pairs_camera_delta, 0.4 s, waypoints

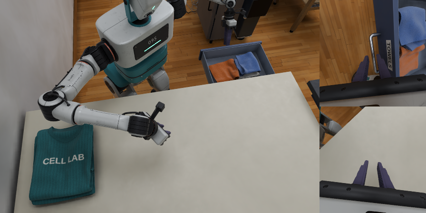R 19 101 939, 33 16 93, 68 65 -35, 30. L 446 -418 1496, 9 78 61, 15 60 -79, 26. Base. Camera 1871, -2 -46 -89

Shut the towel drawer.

R: position x=+0 y=+0 z=+0 | L: position x=+3 y=+26 z=+18 | base forward=+0 left=+0 turn_left=+0.0
